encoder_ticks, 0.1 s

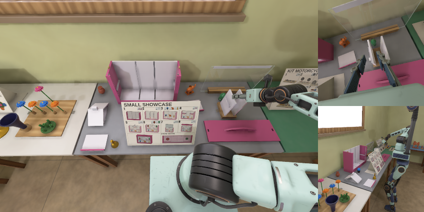R joints 108 65 72 119 100 -28 8, 440 -339 227, 59 -1 -81, 0 -100 1, 40. Torso joints 406. Base. Camera -9 134 810, 56 -1 -83, -1 -100 0
3280,2787,2870,3408,3183,1733,2134,40,406,0,0,2048

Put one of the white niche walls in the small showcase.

3268,2800,2853,3404,3149,1740,2158,40,407,0,0,2048
